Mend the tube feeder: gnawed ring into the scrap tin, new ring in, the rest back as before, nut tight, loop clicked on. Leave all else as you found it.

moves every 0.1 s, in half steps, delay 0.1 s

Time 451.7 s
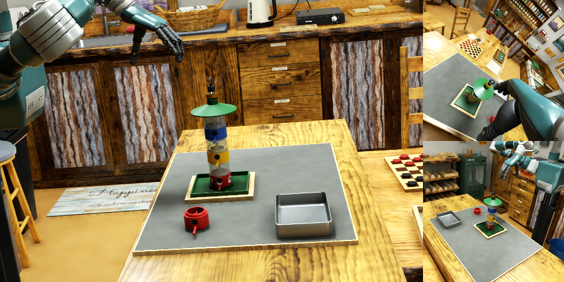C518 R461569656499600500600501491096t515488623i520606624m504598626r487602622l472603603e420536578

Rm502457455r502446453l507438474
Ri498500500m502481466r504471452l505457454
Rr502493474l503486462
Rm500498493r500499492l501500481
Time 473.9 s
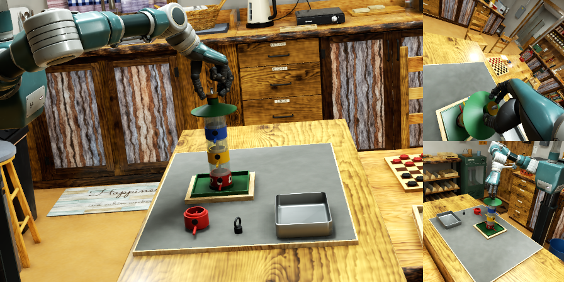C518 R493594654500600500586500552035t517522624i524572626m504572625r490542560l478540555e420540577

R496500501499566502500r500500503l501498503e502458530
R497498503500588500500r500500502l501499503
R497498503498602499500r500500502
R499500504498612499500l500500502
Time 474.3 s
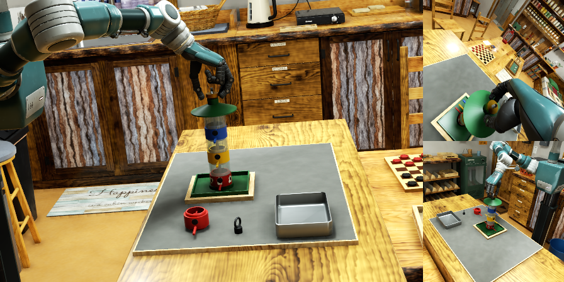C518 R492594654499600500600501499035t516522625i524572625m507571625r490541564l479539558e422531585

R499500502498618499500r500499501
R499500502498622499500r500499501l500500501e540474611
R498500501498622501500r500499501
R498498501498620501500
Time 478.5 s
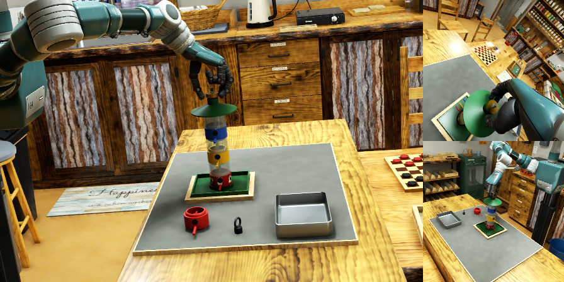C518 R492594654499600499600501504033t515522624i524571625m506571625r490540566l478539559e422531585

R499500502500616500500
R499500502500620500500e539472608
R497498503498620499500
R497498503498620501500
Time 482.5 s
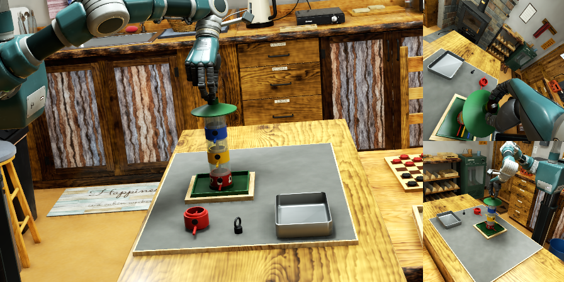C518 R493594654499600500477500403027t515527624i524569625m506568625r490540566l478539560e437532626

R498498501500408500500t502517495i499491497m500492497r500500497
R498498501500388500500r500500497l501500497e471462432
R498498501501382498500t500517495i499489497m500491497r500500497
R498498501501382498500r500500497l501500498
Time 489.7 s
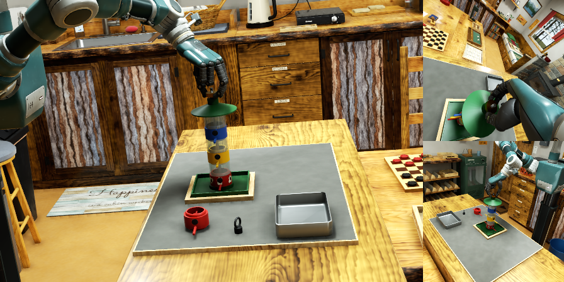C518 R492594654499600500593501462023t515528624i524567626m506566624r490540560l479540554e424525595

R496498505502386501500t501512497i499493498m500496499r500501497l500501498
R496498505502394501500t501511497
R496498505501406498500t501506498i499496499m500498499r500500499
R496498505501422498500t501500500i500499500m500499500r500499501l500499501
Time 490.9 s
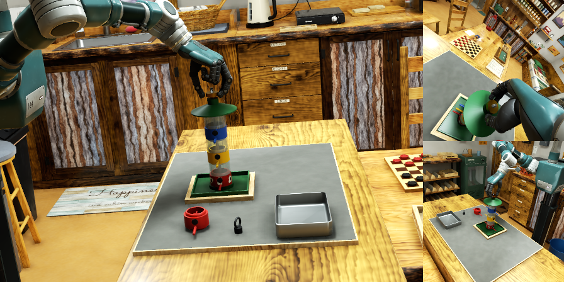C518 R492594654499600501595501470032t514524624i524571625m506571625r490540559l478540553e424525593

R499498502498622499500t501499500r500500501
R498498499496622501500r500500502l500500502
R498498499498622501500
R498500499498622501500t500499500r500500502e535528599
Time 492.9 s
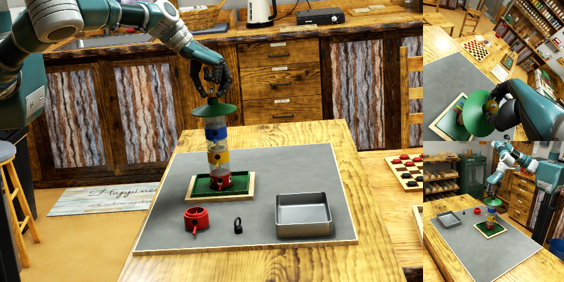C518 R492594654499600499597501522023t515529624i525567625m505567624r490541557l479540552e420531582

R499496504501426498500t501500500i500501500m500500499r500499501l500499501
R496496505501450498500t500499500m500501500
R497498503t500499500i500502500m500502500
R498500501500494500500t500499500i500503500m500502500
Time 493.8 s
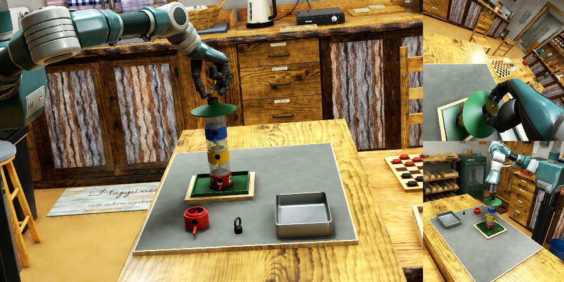C518 R493593654500600500583500556029t515525624i525570625m505570624r491540558l479539553e419539577

R497500503498546499500
R496500505498572501500t500499500r500500502l500500501
R496500505499590502500t500498500m501501500r500500503l500500503
R499500504500602500500i499501500
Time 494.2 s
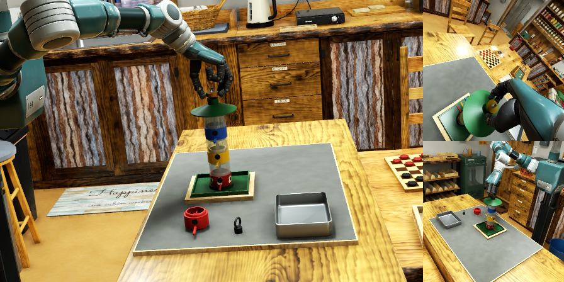C518 R492594654498600500599502515030t515525624i525570625m505570624r491539560l478539554e420530584

R499498504500612500500t500498500m501501500r500500502l501499503e529454593
R499498502498618499500m500501500r500500502l501500502
R499498504498620499500m500501501r500500502
R499500504498620499500r500500502l500500502e545512599
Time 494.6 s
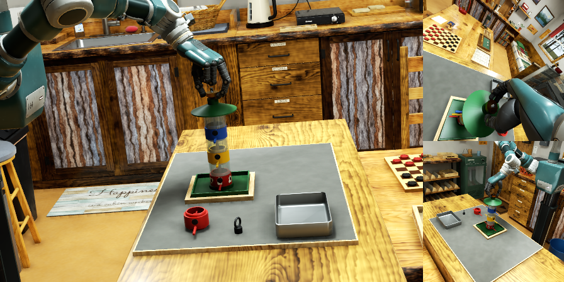C518 R493593654499600500580501440033t515523624i524571625m506571625r491539563l479539557e426522603

R498502501499622502500r500500502
R496502501499622502500
R497500503499620502500m500499500r499501502l500501501e535532592
R496500505499604502500t500504500i500496500m500495500
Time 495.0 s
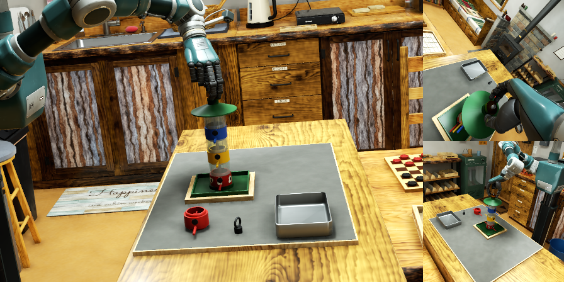C518 R493594654499600500509500400033t515523624i524571625m506572625r490540565l479539559e434528621

R497498503500582500500m500495500
R496500501500538500500i500496500m500496500
R496500501500486500500t500501500i499500500m500499499
R495500503500436500500t501507498i499498499m500496498r500500498l500500498
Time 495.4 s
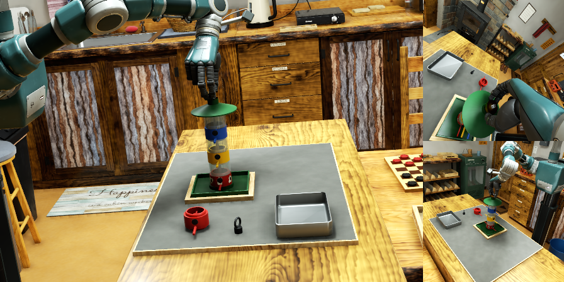C518 R493594654499600500479500402027t515526624i524568625m506568626r490540566l479539560e436531626

R495498503500404500500t501514496i499495498m500494497r500500497
R498498501500386500500t500511497i500495499m500495498l501500497
R498498501500380500500t499512497i500494499m500494498r500500497e465472414
R498496501500380500500t499513496i499493498m500493498r500500497l501501498
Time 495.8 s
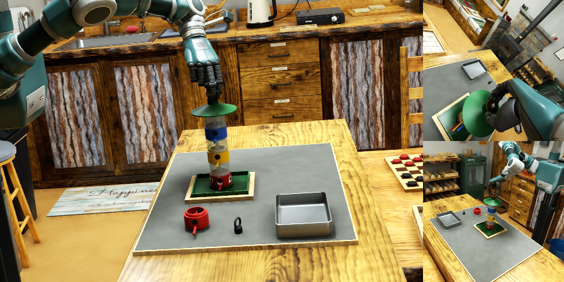C518 R493594654499600500549501413024t517528623i524567625m506567624r490540563l479539557e431524612

R498496501500380500500t499516495i499493498l501501498
R498498501502380499500r500500497l500500498
R498496501502380499500t499517495i499491498m500491497l500500498e463530392
R497496503502386499500r500501497l500500498
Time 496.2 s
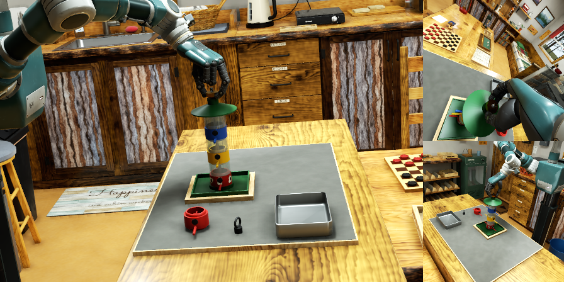C518 R492594654499600500598501478023t516529623i524567625m506567625r490540560l479540554e423527591

R499496504501392498500
R499496504501402498500t499511497i499494499m500494498r500500499
R499496504501418498500t501502500i500499500m500498500r500499501l500500501
R499496504502446501500t501499500i500501500m500501500
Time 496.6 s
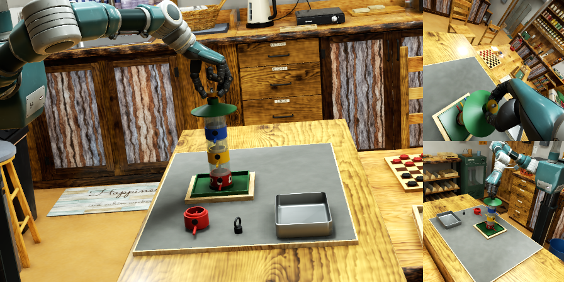C518 R492594654500600499590501544024t516528624i524567625m506567625r490540558l478540553e420536578

R497498503500494500500t501499500i500502500m500502500e499500498
R497500503500540500500t500499500i500503500m500502500e499470518
R497500503500576500500
R497500503500594500500i500500499
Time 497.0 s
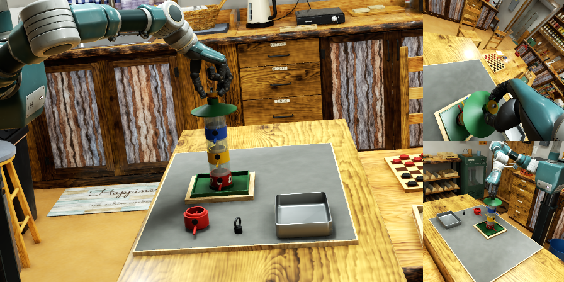C518 R492594654499600500596501528029t517526624i524570625m506570625r490540559l478540554e420533581

R499500502498606499500i500499500
R499500502498614501500m500500499e531454593
R499500502499618502500t500500499
R499498502498620499500t499498500i500501500m500501500r500500503l501499502
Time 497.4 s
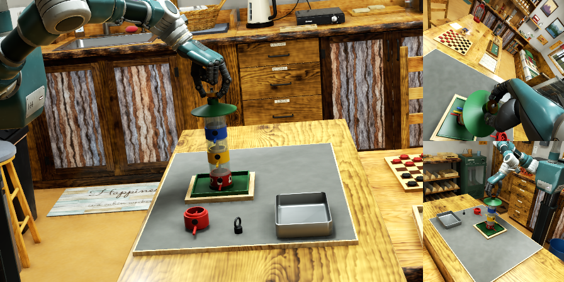C518 R493593654499600501589501454029t517526624i524569625m506570625r490540559l478540554e425524598

R498500501498620499500i500502500l501499504
R498500501498620501500r500501503e538512606
R496500501499622502500r500500502
R497500503499620502500t499501500i500499500m500499500r500500504l500500503
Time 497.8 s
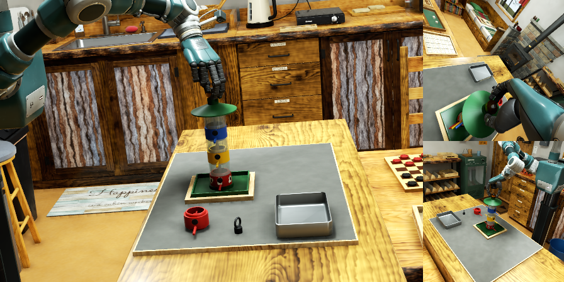C518 R493593654500600500525501403032t516524624i524571625m506571625r490540563l479539558e432525618

R497500503499602502500t499504500i500496500m500495500l500500502
R497500503499574502500
R496500501500526500500t500500501i500499500m500499500
R496500501500476500500t501505499i500498500m500498499r500500499l500500499
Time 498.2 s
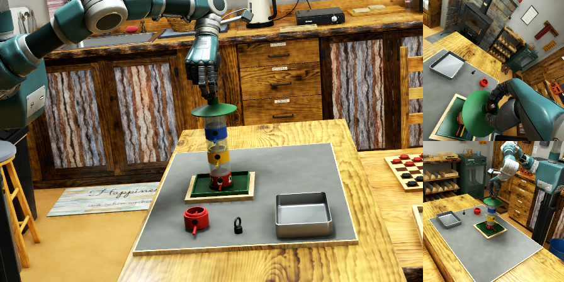C518 R493594654499600501474500404027t515526624i524568625m506568625r490540566l479539560e437531627

R496498501500428500500t502513497i499495499m500495498r500500497l500500497e480468466
R496498501500400500500t502520494i499492498m500492497l501500497
R498498499501384498500t501515496r500500497
R500498500501380498500t500513497i499492498m500493498r500500497l501501498
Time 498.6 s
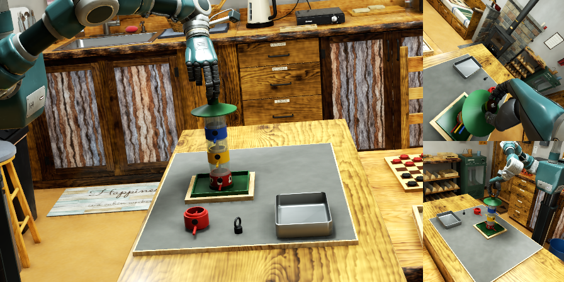C518 R492594654499600500534501406023t516529624i524568625m506566624r490540563l479539557e432525616

R499498502501380498500t500512497m500494498l501501498
R499498502500382500500m500495499r500500497l500500498e463500399
R499498504500382500500t500512497i499494499r500500497l500500498
R498498506501382498500l500500498
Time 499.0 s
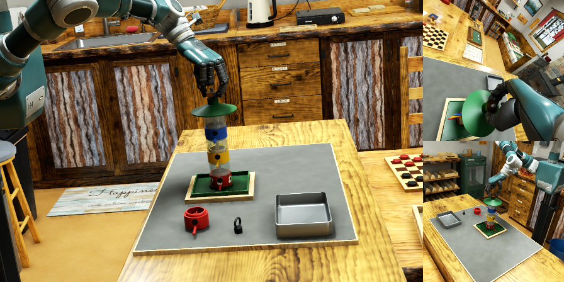C518 R492594654498600499592501462023t516528624i523567625m506566625r490540560l479540554e424524596

R496498505501386498500t500511497m500496499r500501498l500501498
R497498503500394500500t500509498i500495499l500501498
R498498506500406500500t500505499i500497499m500498499l500500499
R496498505502422499500t500501500i500499500m500499500r500499501l500499501e494546461
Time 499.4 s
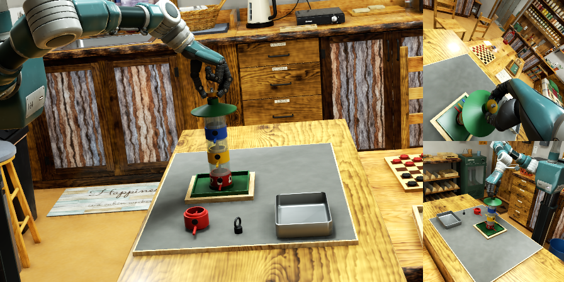C518 R493593654499600499594501534024t515527624i524567625m506566625r491541558l479541552e420534580

R496498505502454499500t500499500i500501500m500501500
R497498503500502500500i500502500m500502500
R497500503498548501500t500499500i500503500m500502500
R497500503498580499500t500498500i500503500m500503500
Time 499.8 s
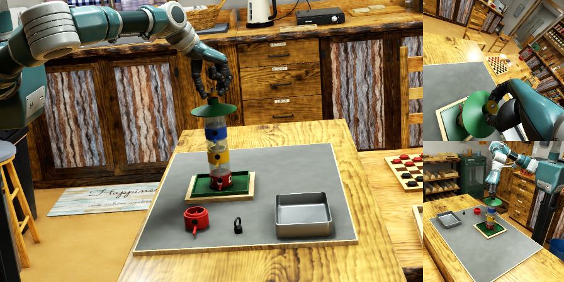C518 R492593654499600500592501539029t514525625i524569625m506569625r491540559l478540553e419534579

R497500503500596500500t501497500e513446559
R499500502500608500500
R499500502498616499500r500500501l500500501
R499500502498620499500e536470609
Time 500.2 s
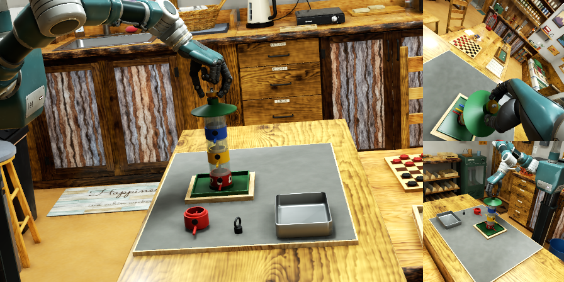C518 R492594654499600501595501469033t515523625i524571625m506571625r491540559l478540553e423524594

R498498501498620499500r500500502l501500502
R498496499498620501500r500500502l501499503e546518596
R498498499498620501500r500500502
R498502499499620502500r500500502l500499502e541536594
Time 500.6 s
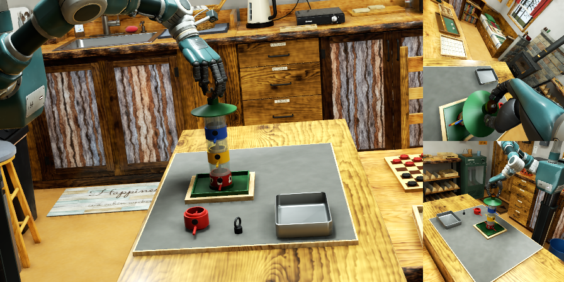C518 R493593654500600501541501409033t515522625i524571625m506571625r491539562l479539556e432525613

R498502501499616502500t500503500i500497500m500497500r499501505l500500503
R495498505499596502500i500499500m500499500r499501504
R495498503498572501500t500509498i500496499m500496499r500501501l500501501
R496500501498540499500t500503500i500496500m500497500r500500501l500500501
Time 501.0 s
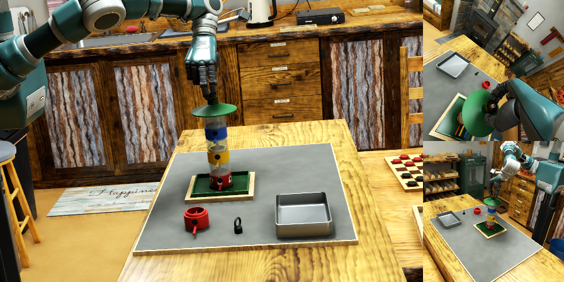C518 R493593654499600500475500403028t515526624i524569625m506569625r490540565l479539559e437532626

Rt500506499i500496499m500496499r500500499l501500500
Rt501513497i499494499m500494498r500500497l500501498
Rt502519494i499492498m500493497l501500497
Rr500500497l501500497
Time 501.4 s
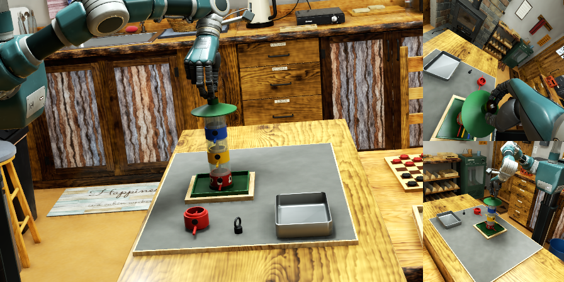C518 R492593654499600500468500405023t515528624i524567625m506565624r490540563l479540557e437533627

R498498499500488500500t503519494i499490497m500493497r500500497l501501498
R498498499500466500500l500500498
R500500500500436500500r500500497l500500498
R500500500500406500500l500500498e477462448
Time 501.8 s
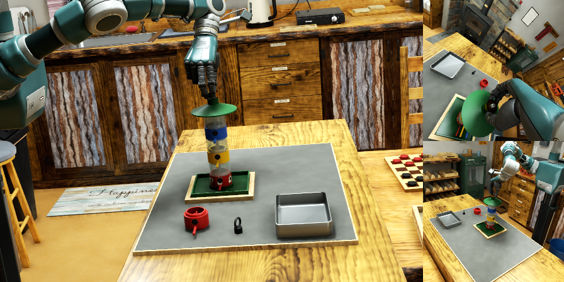C518 R492593654499600500490500400022t515529624i524567625m506565624r490540560l479540554e436530624

R500498500500388500500m499493498r500501497l500501498
R500498500500380500500
R499500502502380501500
R499500502502380501500t503518495i498491498r500501499l500501499e462498396
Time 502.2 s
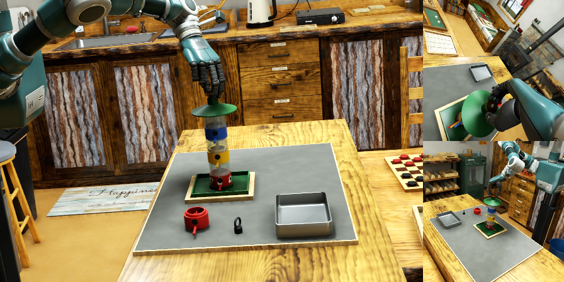C518 R492593654499600499556500417022t515528624i524567625m505565624r490541557l479540552e431525613

R499498504501380498500
R499498504501380498500t502516495m501495498r499501499l500501499
R498500506500384500500t501515496i499492498m501496499r499501499
R498500506500392500500t501513497
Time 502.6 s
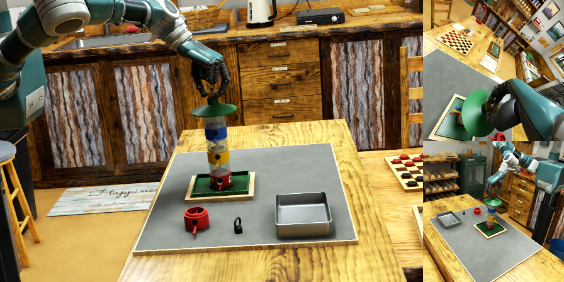C518 R493593653499600499600501496023t516528624i523567625m506565625r490542556l478542551e422529587

R498498506501402498500t501509498i500495499m500498499e480548437
R496498505502418499500t501503500i500499500m500499500
R496498505501442498500t501500500i500501500m499500500
R496500505500488500500t501499500i500501500m500501500
